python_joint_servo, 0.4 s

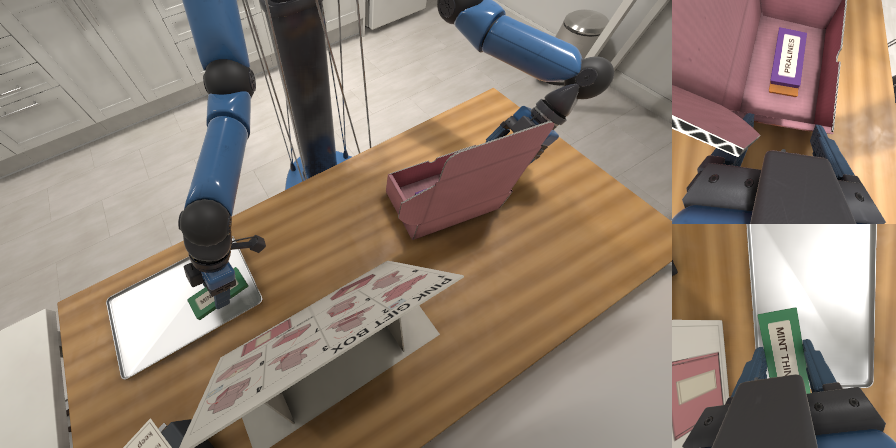R joints 28 17 76 -16 -81 55, 498 -508 64, 5 -34 -94, -99 -14 0, 51. L joints 13 24 65 31 -101 -109, 548 204 85, -9 -54 -84, -99 16 0, 80. Torso joints 785. Base. Camera 811 -344 692, -45 19 -87, 49 87 -6
right.servo_j([0.487, 0.297, 1.329, -0.287, -1.417, 0.954])
right.gripper.move(0.051)
left.servo_j([0.220, 0.426, 1.126, 0.540, -1.760, -1.903])
left.gripper.move(0.080)
torso.move(0.785)
base.move(0.000, 0.000, 0.000)

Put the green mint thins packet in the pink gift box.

right.servo_j([0.349, 0.085, 1.665, -0.191, -1.453, 0.563])
right.gripper.move(0.041)
left.servo_j([0.216, 0.426, 1.117, 0.536, -1.746, -1.901])
